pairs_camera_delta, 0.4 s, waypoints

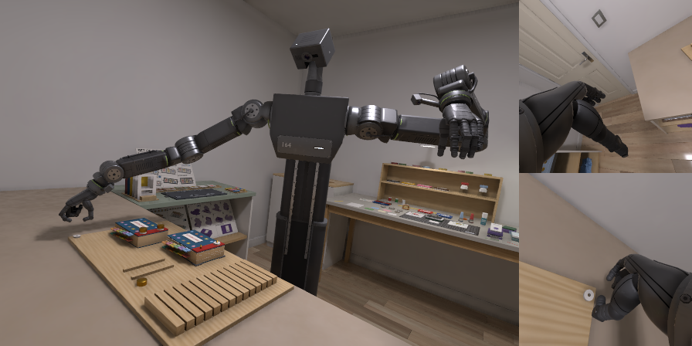R -620 168 916, -10 99 11, -86 -3 -51, 18, tips 14 18 90, 14 61 91, 5 36 62, -8 33 56, -18 33 50. L 427 -46 608, -10 99 12, 29 -8 95, 81, tips 13 10 103, 18 -89 104, 3 -90 105, -11 -90 102, -24 -88 86. Base. Camera 400, 10 -99 -12

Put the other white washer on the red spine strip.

R: position x=-6 y=+58 z=+6 rotation rx=+0.1 ry=+1.1 rz=+0.3 grip=+1 thumb thumb_x=-1 thumb_y=+1 thumb_z=+0 index index_x=+0 index_y=+0 index_z=+1 middle middle_x=+0 middle_y=+0 middle_z=+0 ring ring_x=+0 ring_y=+1 ring_z=-1 little little_x=+0 little_y=+0 little_z=+0 | L: position x=+1 y=+0 z=+0 | base forward=+0 left=+0 turn_left=+0.0
